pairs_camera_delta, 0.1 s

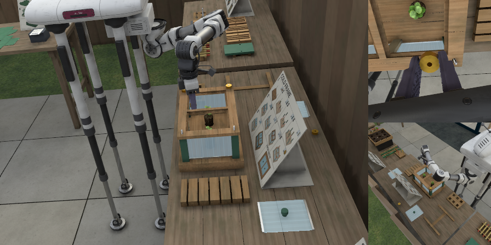R 34 -71 1495, 12 82 56, 13 54 -83, 25. Base. Camera 1058, -11 -82 -56

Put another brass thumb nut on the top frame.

position x=-34 y=+15 z=-29 rotation rx=-1.9 ry=-10.5 rz=-6.9 grip=-25 | base forward=+0 left=+0 turn_left=+0.0
